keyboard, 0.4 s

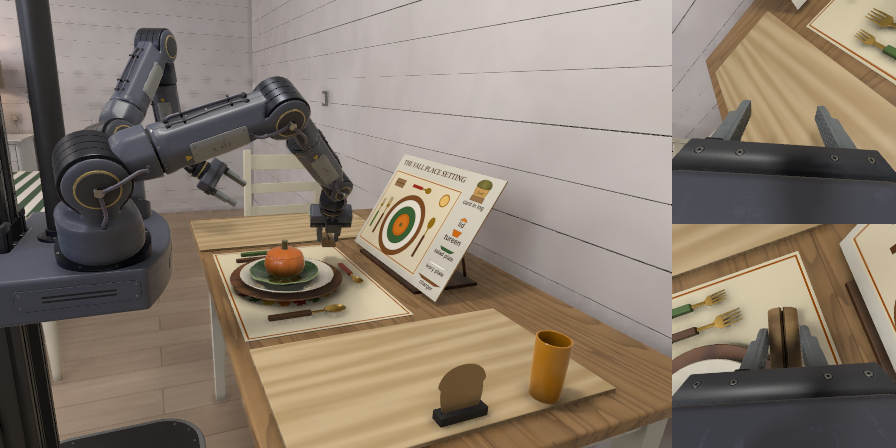R -9 396 1231, -7 81 58, 99 0 12, 37. L -311 327 1455, 80 57 19, -21 56 -80, 79. Base. Camera 478, 1 28 96, 100 -4 0

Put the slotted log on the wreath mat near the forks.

R> a8 f36 w63 q12 x37
